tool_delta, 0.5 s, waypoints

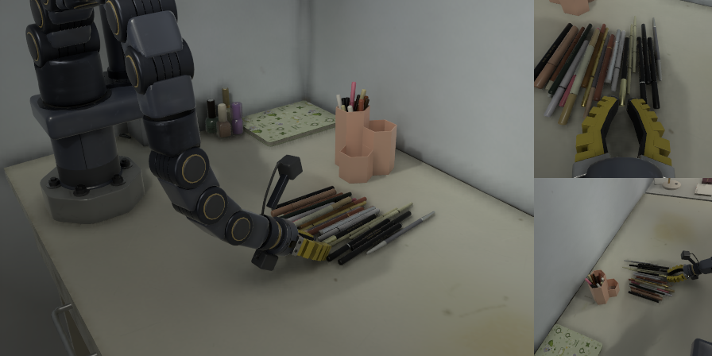R 45 486 698, 62 58 53, 65 0 -76, 12. Camera 501, -2 47 88, 100 4 0

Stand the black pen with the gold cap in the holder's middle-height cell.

R507499519500500501494
